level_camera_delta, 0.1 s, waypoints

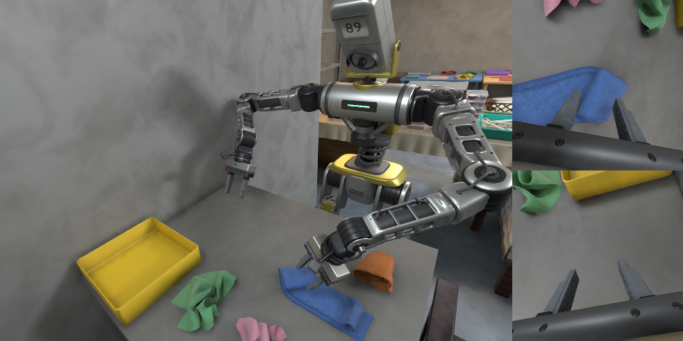R -126 501 808, -31 86 -39, -78 0 63, 60. L 87 572 471, -47 86 22, -36 -41 84, 48. Base. Camera 637, -4 45 89, 100 8 0

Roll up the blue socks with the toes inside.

R500500500500502500500 L498483505479501491500 B500500500
